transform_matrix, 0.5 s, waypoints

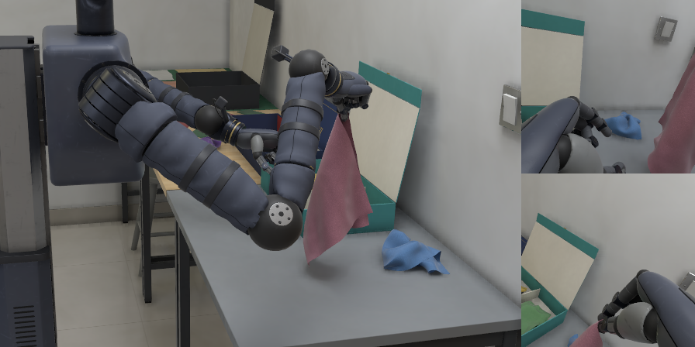R 551 -44 1166, 25 44 -86, 84 35 42, 0, tips 13 43 126, 18 51 126, 6 45 63, -10 43 56, -22 42 51. L 475 154 991, 23 -75 -62, -96 -9 -26, 22, tips 15 -21 124, 15 -73 125, 6 -44 74, -10 -40 66, -22 -39 60. Base. Camera -38 -1567 1556, 25 92 -31, 97 -25 2
right matrix: -0.489 0.836 0.248 0.551 0.827 0.354 0.438 -0.044 0.279 0.419 -0.864 1.166; gripper: 0.000; thumb: 0.013 0.043 0.126; index: 0.018 0.051 0.126; middle: 0.006 0.045 0.063; ring: -0.010 0.043 0.056; little: -0.022 0.042 0.051
left matrix: -0.136 -0.963 0.233 0.475 -0.656 -0.089 -0.749 0.154 0.742 -0.255 -0.619 0.991; gripper: 0.022; thumb: 0.015 -0.021 0.124; index: 0.015 -0.073 0.125; middle: 0.006 -0.044 0.074; ring: -0.010 -0.040 0.066; little: -0.022 -0.039 0.060
base: 0.000 0.000 0.000

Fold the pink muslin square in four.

right matrix: -0.727 0.677 0.110 0.546 0.634 0.602 0.485 -0.044 0.263 0.423 -0.867 1.167; gripper: 0.001; thumb: 0.016 0.063 0.118; index: 0.020 0.033 0.117; middle: 0.006 0.044 0.063; ring: -0.010 0.043 0.055; little: -0.021 0.041 0.051
left matrix: -0.136 -0.963 0.233 0.475 -0.656 -0.089 -0.749 0.154 0.742 -0.255 -0.619 0.992; thumb: 0.016 -0.020 0.124; index: 0.015 -0.072 0.125; ring: -0.010 -0.041 0.066; little: -0.021 -0.039 0.060
